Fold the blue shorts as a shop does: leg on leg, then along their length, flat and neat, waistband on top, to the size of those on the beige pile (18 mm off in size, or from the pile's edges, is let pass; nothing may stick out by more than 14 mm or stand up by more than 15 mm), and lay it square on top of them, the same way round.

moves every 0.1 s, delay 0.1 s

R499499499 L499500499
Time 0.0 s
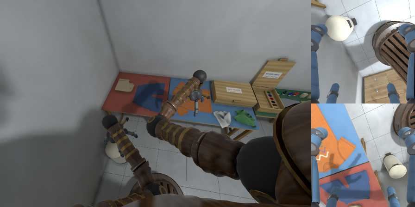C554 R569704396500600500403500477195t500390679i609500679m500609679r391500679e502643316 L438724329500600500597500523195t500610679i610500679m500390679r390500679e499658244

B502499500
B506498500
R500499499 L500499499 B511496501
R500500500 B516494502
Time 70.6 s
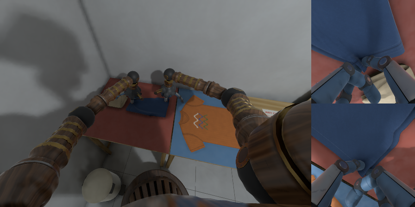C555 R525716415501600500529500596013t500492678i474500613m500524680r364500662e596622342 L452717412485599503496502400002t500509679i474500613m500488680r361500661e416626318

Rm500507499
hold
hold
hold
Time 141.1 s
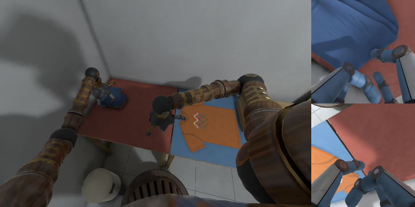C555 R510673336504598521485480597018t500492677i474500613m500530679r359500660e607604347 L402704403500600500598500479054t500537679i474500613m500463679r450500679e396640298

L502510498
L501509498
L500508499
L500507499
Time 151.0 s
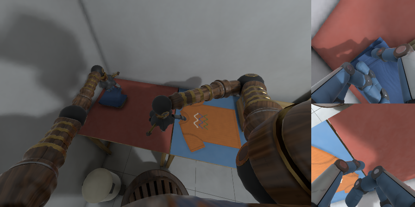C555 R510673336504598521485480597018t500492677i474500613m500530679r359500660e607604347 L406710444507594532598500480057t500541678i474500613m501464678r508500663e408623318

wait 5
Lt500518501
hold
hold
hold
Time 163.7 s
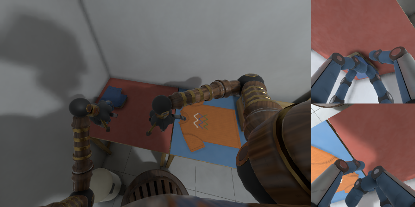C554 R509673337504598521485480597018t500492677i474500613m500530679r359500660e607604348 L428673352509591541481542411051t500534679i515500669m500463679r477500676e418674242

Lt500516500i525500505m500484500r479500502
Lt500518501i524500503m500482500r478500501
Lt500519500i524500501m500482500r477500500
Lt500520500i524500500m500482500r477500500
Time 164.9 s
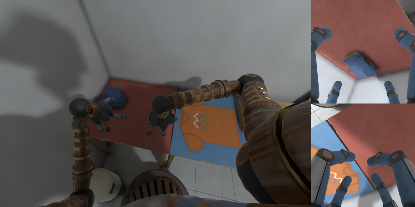C554 R509673337504598521485480597068t500458680i532500675m500545679r447500680e607604348 L428673352509591541481542411181t500601679i602500679m500400679r400500679e418674242

Rt500483498i525500502m500518500r486500499 Lt500504500i505500499m500492499r493500499
Rt500480500i523500501m500518500r484500500 Lt500504500
Rt500480500i523500500m500519500r482500500 Lt500504499i501500500m500498500
Rt500481501i521500500m500519500r482500500 Lt500501499r499500500
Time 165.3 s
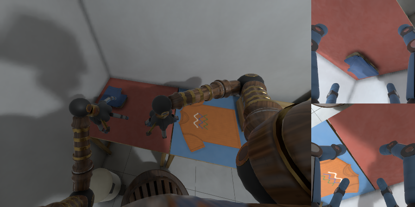C554 R509673337504598521485480597115t500433679i566500679m500567679r432500679e607604348 L428673352509591541481542411195t500610679i609500679m500390679r391500679e418674242

Rt500484500i519500500m500518500r482500500
Rt500481500i519500500m500518500r482500500
Rt500485500i518500500m500518500r482500500
Rt500484500i515500500m500518500r482500500
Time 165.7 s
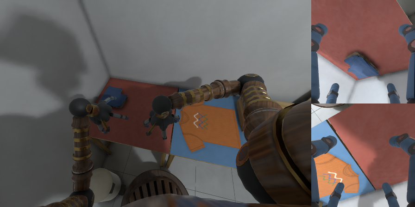C554 R509673337504598521485480597162t500409679i590500679m500590679r410500680e607604348 L428673352509591541481542411195t500609679i610500679m500390679r390500679e418674242

Rt500486500i512500500m500516499r489500500
Ri510500499r490500499
Ri507500499
Rt500497500
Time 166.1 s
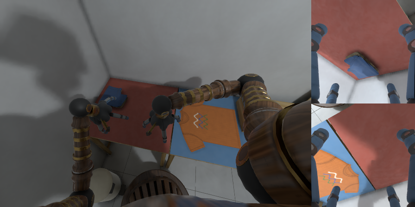C554 R509673337504598521485480597195t500393679i607500679m500609679r393500679e607604348 L428673352509591541481542411195t500609679i610500679m500390679r390500679e418674242

Rt500497499i502500500
Rt500499499
Rt500501500
Rt500500501
hold
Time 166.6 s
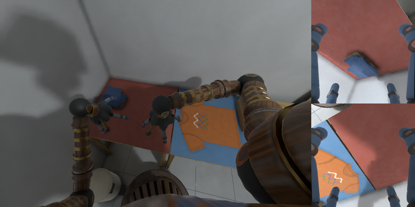C554 R509673337504598521485480597195t500391678i610500679m500609678r390500679e607604348 L428673352509591541481542411195t500609679i610500679m500390679r390500679e418674242

hold
hold
hold
hold
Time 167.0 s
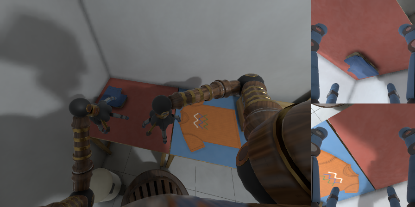C554 R509673337504598521485480597195t500390679i610500679m500609678r390500679e607604348 L428673352509591541481542411195t500609679i610500679m500390679r390500679e418674242

hold
hold
hold
hold
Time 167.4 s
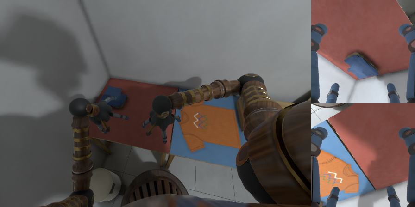C554 R509673337504598521485480597195t500390679i610500679m500609678r390500679e607604348 L428673352509591541481542411195t500609679i610500679m500390679r390500679e418674242

done
